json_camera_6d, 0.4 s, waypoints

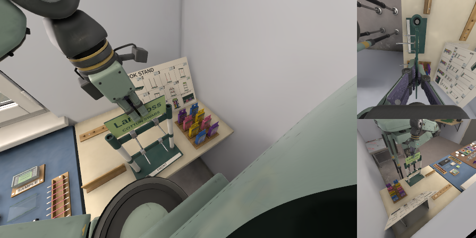R -111 -19 324, 16 52 84, -61 -62 50, 3. Base. Camera 591, 0 -63 -77
{"arm": {"position": [-0.111, -0.019, 0.324], "rotation": [-0.776, 0.592, -0.219, -0.610, -0.616, 0.498], "gripper": 0.003}, "base": [0.000, 0.000, 0.000]}

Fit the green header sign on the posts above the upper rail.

{"arm": {"position": [-0.111, -0.018, 0.325], "rotation": [-0.776, 0.592, -0.219, -0.610, -0.616, 0.498], "gripper": 0.016}, "base": [0.000, 0.000, 0.000]}
